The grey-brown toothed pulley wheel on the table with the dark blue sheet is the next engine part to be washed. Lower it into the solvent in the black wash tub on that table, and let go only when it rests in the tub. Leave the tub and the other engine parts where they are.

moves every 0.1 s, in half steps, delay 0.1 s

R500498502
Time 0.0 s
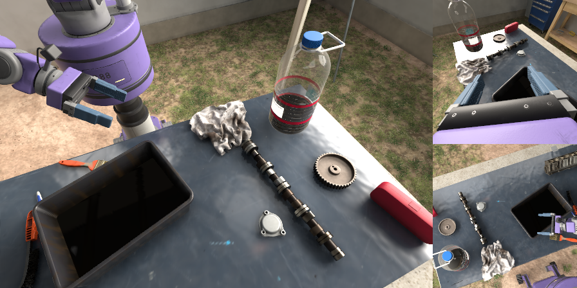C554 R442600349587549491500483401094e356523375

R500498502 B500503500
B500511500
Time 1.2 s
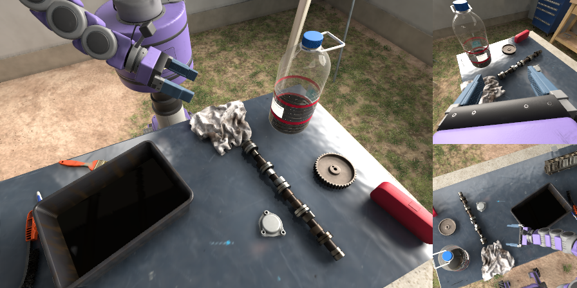C554 R492600370586549491500483401094e406523397

B500561500
B500556500
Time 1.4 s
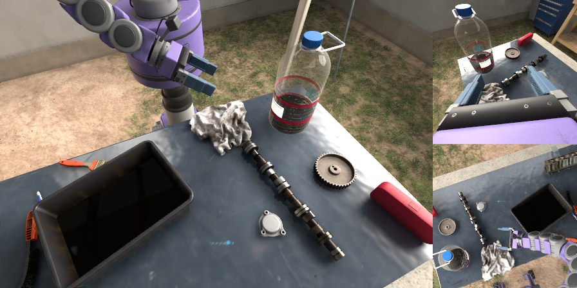C554 R505600375586550491500484401094e418523402

B500548500
B499540500
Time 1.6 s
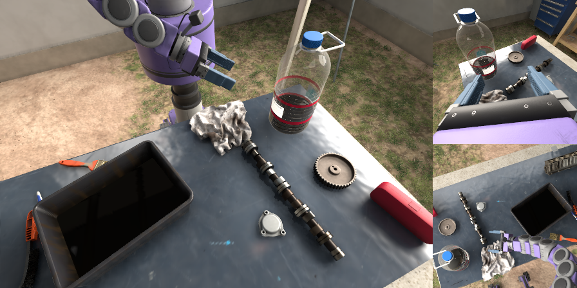C554 R516600380586550491500483401094e428523406

B499531500
B500520500
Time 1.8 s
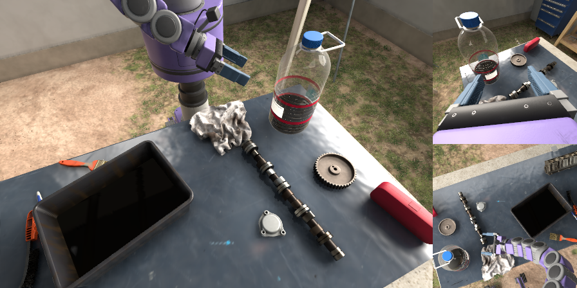C554 R522600383586550491500483401094e434523409

B500510500
hold
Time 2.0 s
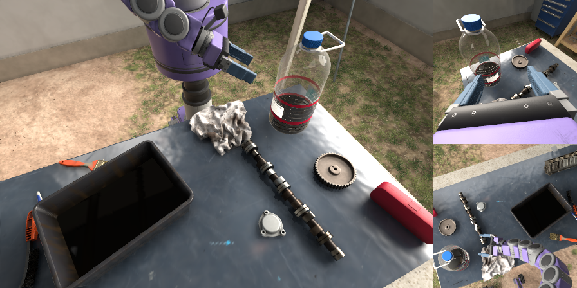C554 R524600384586550491500483401094e437523410

hold
hold
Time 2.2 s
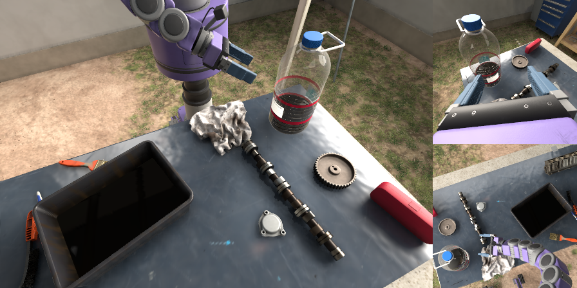C554 R523600383586549491499483401094e436523410

hold
hold
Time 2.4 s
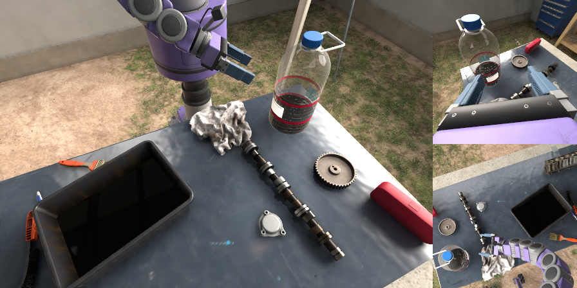C554 R523600383587549491499484401094e437523410

hold
hold
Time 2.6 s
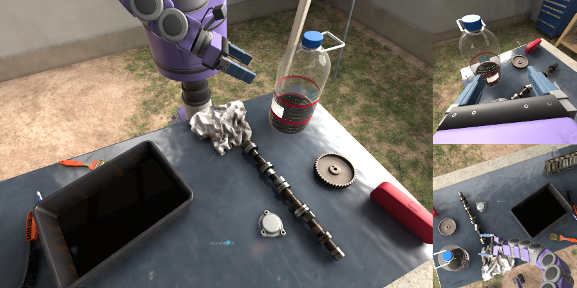C554 R524600383587549491500484401094e437523410

hold
R523502485502498500466
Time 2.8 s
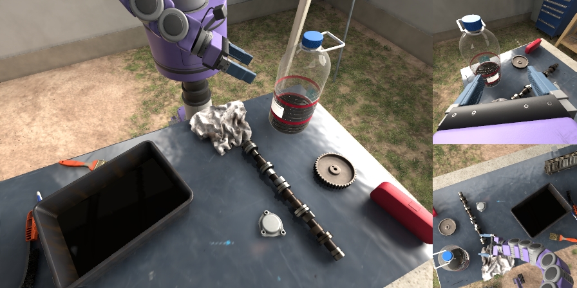C554 R524600383587549491500484401094e437523410

R546508467504498502500
R567514456504498504500
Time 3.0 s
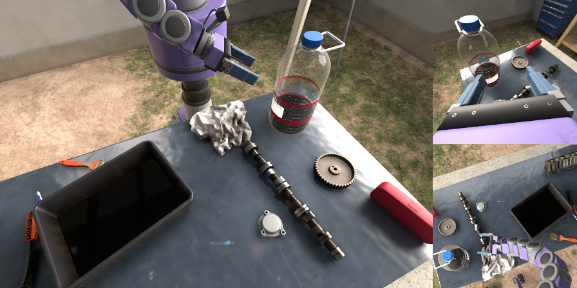C554 R526601381586550493501485401085e439523408

R577516451504498504500
R583522447506500504500
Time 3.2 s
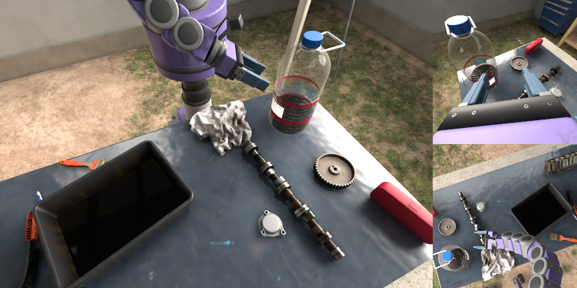C554 R536604374585552496503487401063e454523400

R587528447506502506500
R591530451506504508500
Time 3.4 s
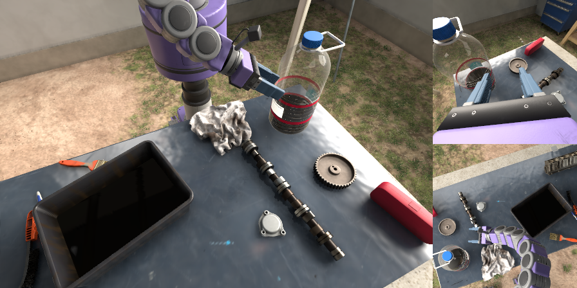C554 R545607367584554498504490401060e466525394

R591532455503506510500
R591538457503508510500
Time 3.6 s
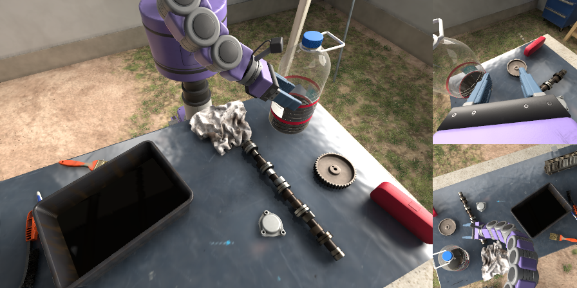C554 R552610363582557498503492400060e472526392

R590542461503508510500
R586548463503510512500
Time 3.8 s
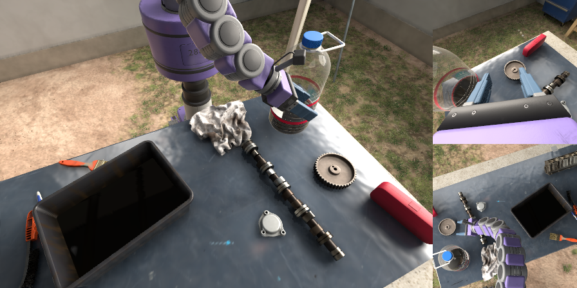C554 R565617357579561498501495400060e491531388

R586552467503512512500
R582562471503514512500
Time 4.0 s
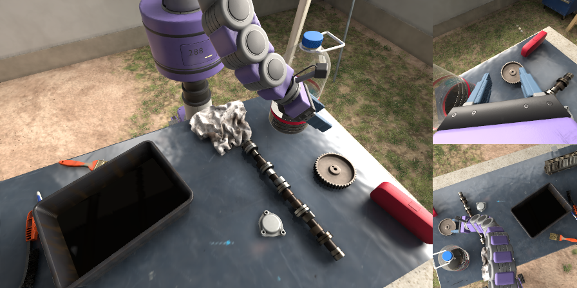C554 R574623354575566497498497400060e503535387

R578566475501514512500
R569574480503512510500
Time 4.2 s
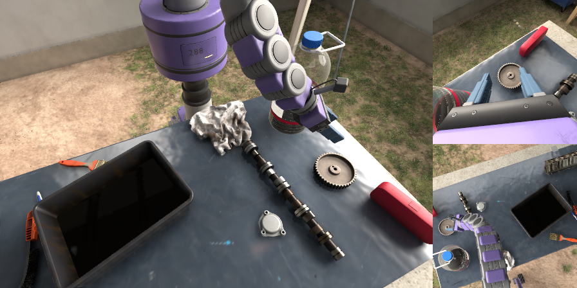C554 R581629351573568495495498400060e508538387

R563578482502510508500
R547582489502510508500
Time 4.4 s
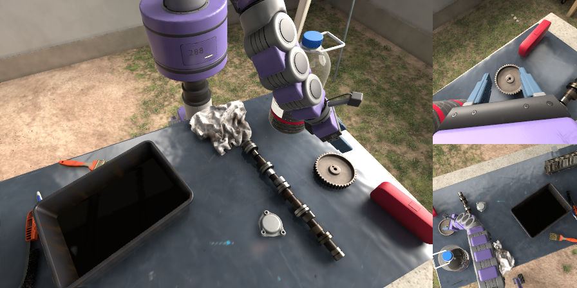C554 R590640348569572494491500400060e522550386

R533576492500508506500
R518562495
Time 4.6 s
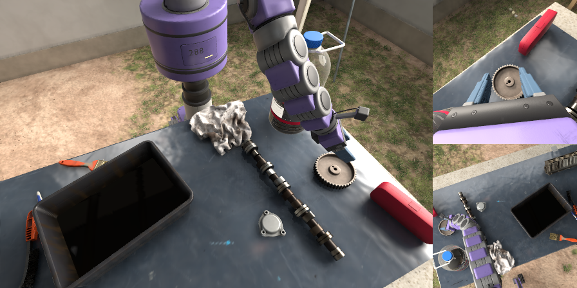C554 R594649347567574493489500401060e527558386

R506552498
R500526500
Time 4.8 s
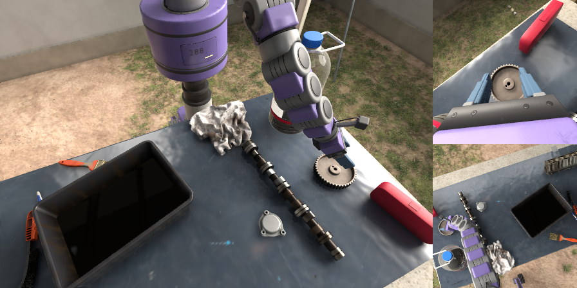C554 R595655347566574492489500401060e529564386

R496508502500502500500
hold
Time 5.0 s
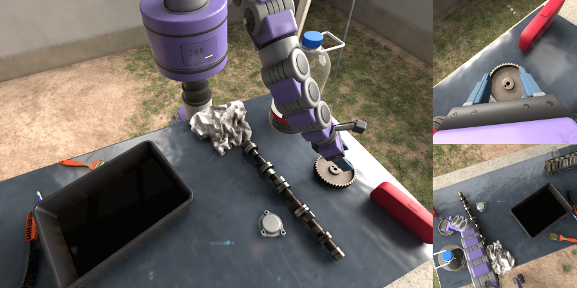C554 R595656347566574492488500401060e529565386

R498496500
hold
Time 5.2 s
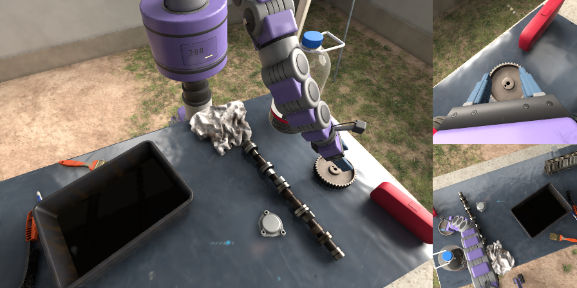C554 R595656347566574492488500401060e529565386

hold
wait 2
R496496502
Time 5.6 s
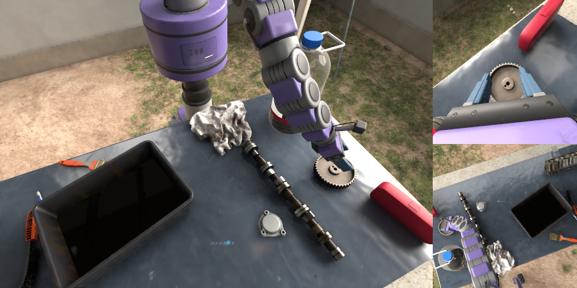C554 R595656347566574492488500401060e529565386

R496494504
hold
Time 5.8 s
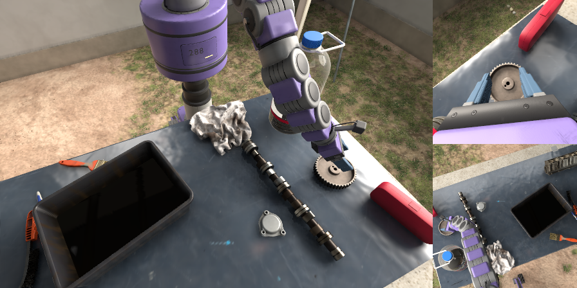C554 R595656347566574492488500401060e529565386

hold
hold
R498512500
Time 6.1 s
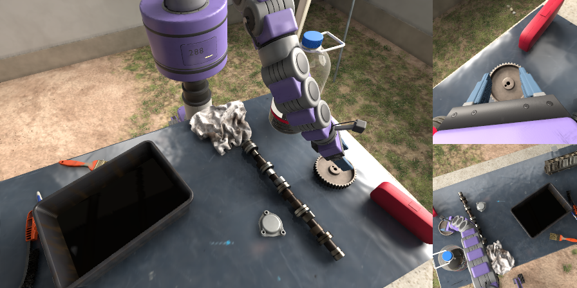C554 R595656347566574492488500401060e529565386

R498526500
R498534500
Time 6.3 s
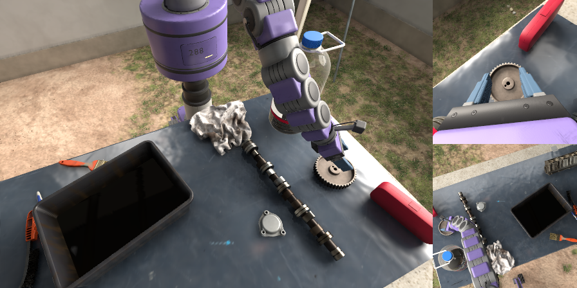C554 R595658347566575492488500401060e529568386

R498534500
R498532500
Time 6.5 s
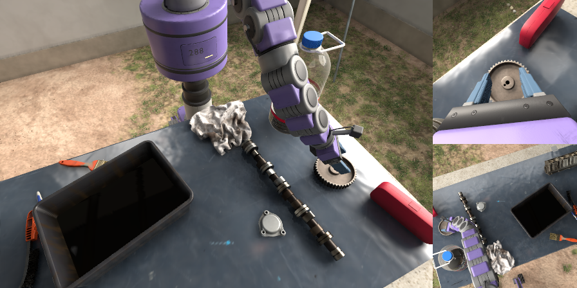C554 R595662347566575492488500401060e529572386

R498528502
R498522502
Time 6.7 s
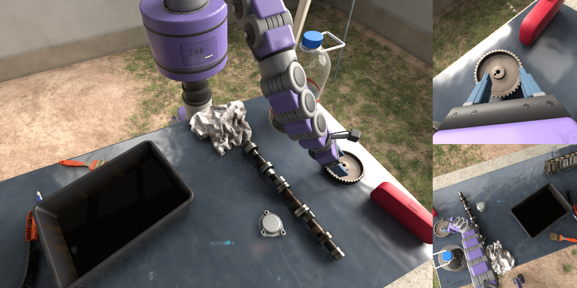C554 R595666347566575492488500401060e530576386

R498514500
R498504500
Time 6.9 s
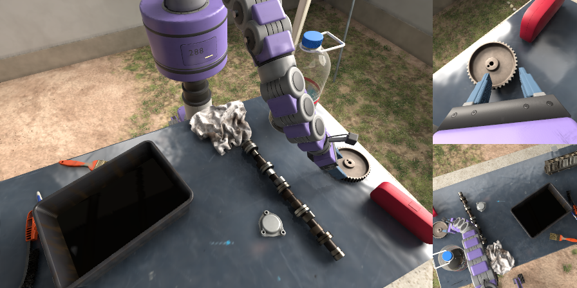C554 R595669347566574492488500401060e530578386

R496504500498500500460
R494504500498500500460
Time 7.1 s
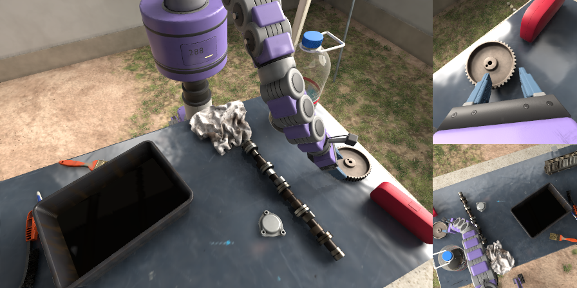C554 R596669347567574492488501401060e530578386

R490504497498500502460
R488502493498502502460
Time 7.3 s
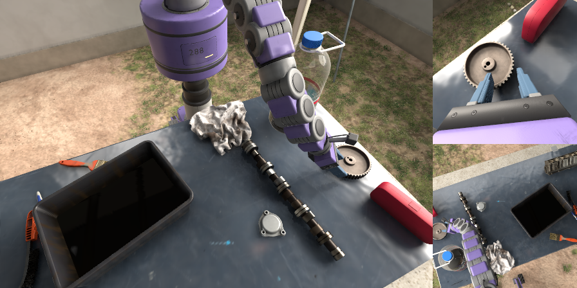C554 R596669348567574493488501401047e530578386

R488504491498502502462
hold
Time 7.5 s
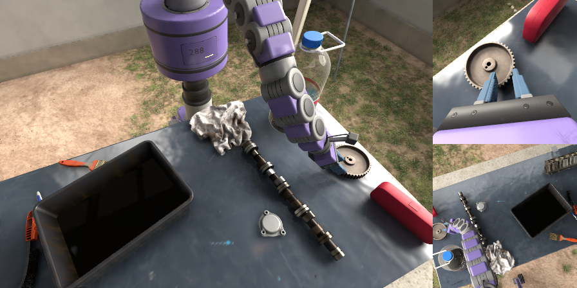C554 R597669348567574492487501401025e530578386

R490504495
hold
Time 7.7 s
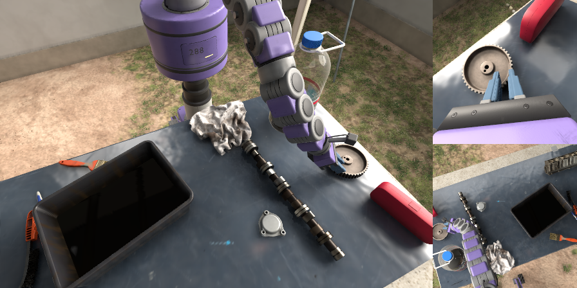C554 R596668347568573491486501401013e529577386

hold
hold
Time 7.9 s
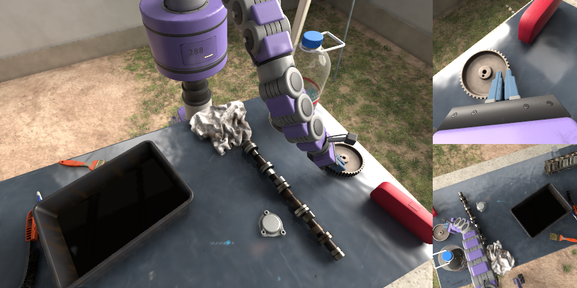C554 R595667346567573490486500401000e529577386

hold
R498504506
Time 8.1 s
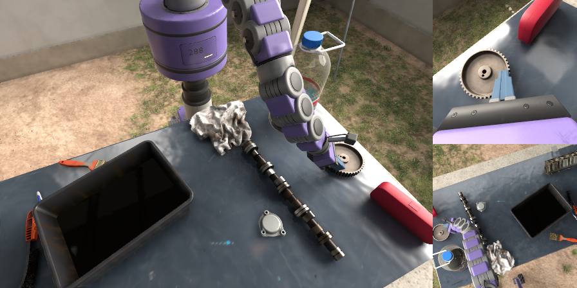C554 R595667346567573491486500401000e530577386

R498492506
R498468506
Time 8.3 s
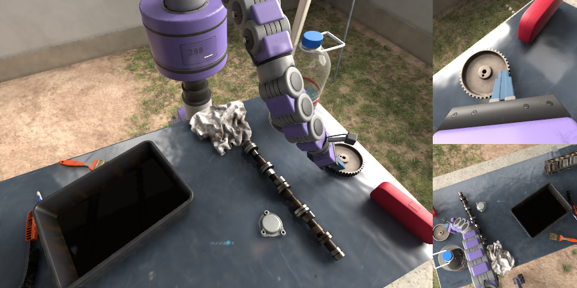C554 R595667346567574491487500401000e530576386

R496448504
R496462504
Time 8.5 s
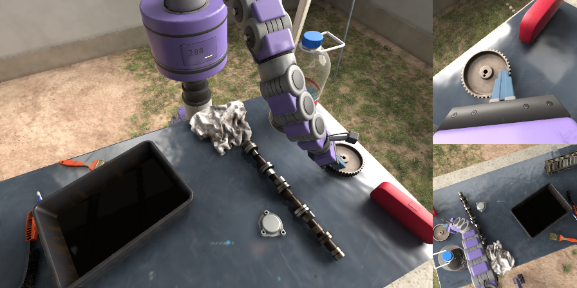C554 R595665347567574491487500401000e530574386

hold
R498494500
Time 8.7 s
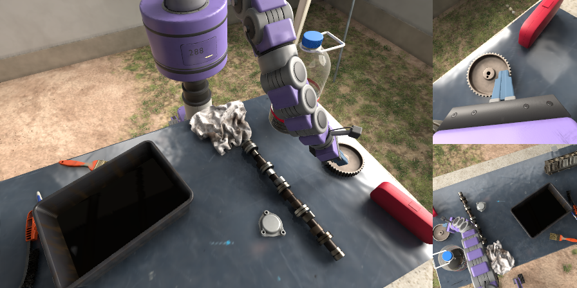C554 R595661347566574491487500401000e529569386

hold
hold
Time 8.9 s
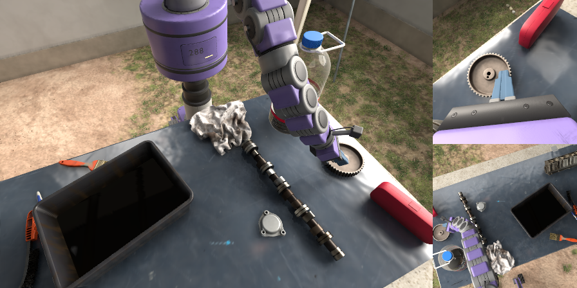C554 R595661347566574491487500401000e529569386

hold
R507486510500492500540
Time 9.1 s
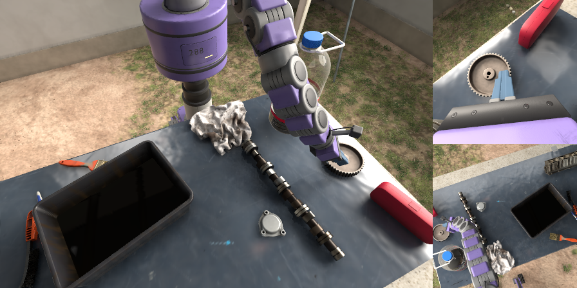C554 R595661347566574491487500401000e529569386

R517476523498484500540
R522474529498480500540
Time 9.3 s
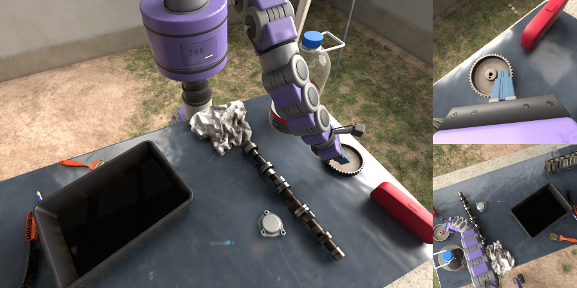C554 R597658349567574495493500400008e530568386

R526474534500476500540
R526484536500476500540
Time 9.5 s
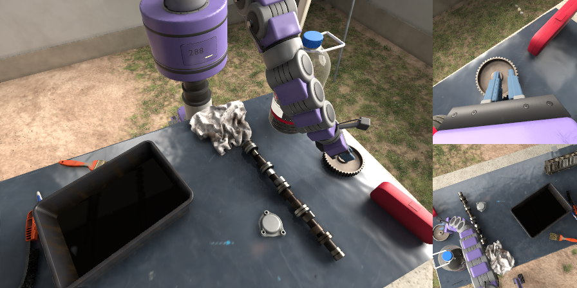C554 R601656352567574501502499400026e532567386

R522496533500478500534
R517510523500484500500
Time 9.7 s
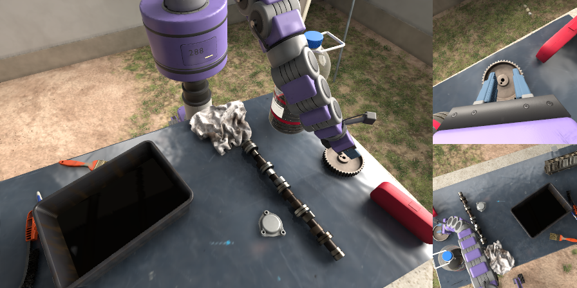C554 R603656356566575506510499401044e533567387

R511520515500488498500
R503516512
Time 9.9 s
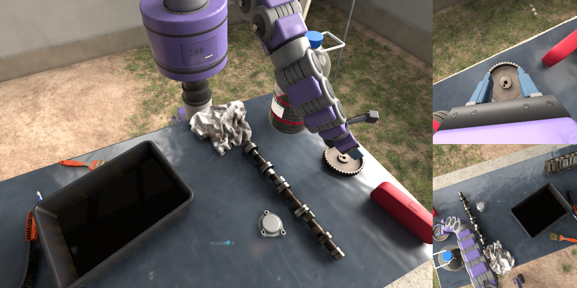C554 R605658358566575509515499401060e534571387

R498506506
hold
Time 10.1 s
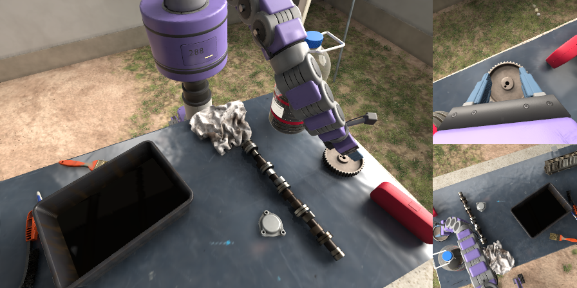C554 R605659358566574510515499401060e534572387

hold
R498514502
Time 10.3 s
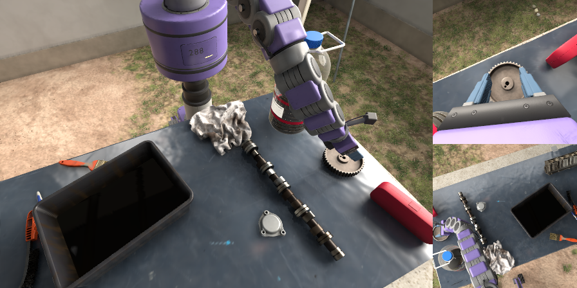C554 R605659358566574510515499401060e534572387

R498530502502500500500
R498536500
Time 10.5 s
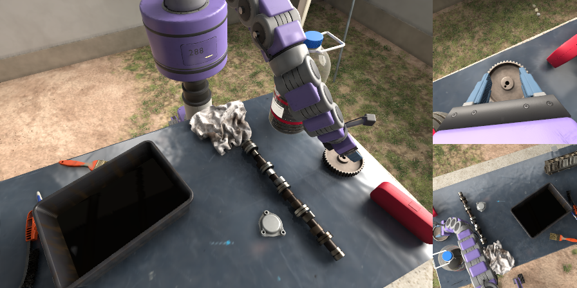C554 R605663359566574511516500401060e534576387

R500532498
R498528502
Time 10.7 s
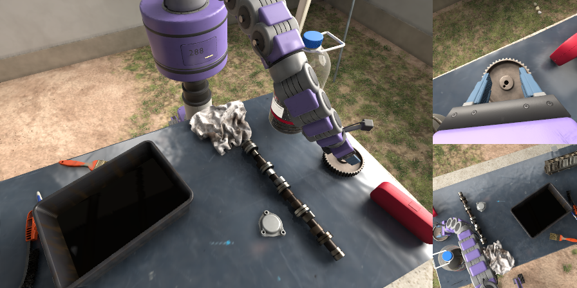C554 R605666358566574511516500401060e534578387

R498520504
hold
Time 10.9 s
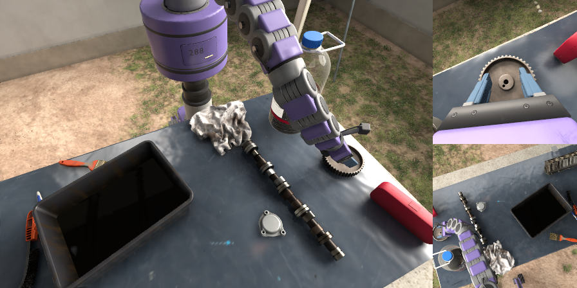C554 R605670358566574511516501401060e534583387

hold
R498496500
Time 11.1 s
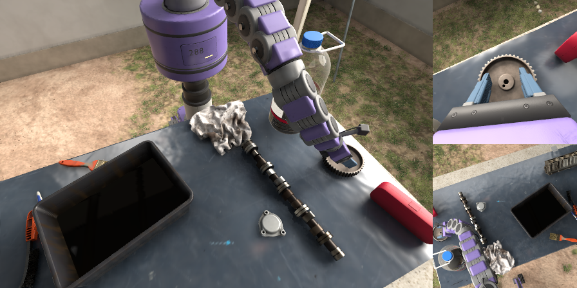C554 R605670358566574511515500401060e534583387

R498498500500500500460
R498496502500500500460
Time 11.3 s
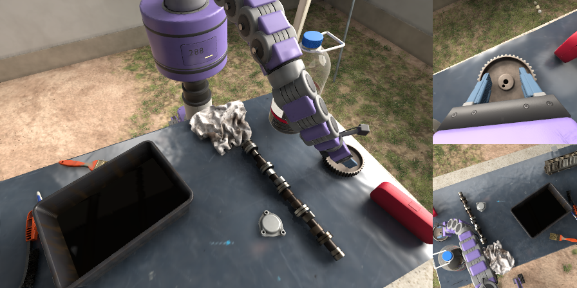C554 R605670358566574511515500401060e534583387

R498494502500500500460
R496496500500500500460
